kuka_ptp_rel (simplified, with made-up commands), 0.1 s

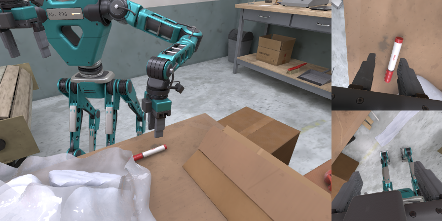R joints 109 5 -86 84 -72 97 -100, 407 50 331, 0 0 -100, 0 -100 0, 94. L joints 21 69 -27 98 75 -83 -37, 413 414 77, 8 -11 -99, 80 59 0, 40. Torso joints 130. Camera 965 553 498, -84 -15 -52, -15 99 -4

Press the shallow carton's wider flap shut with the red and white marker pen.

; hold
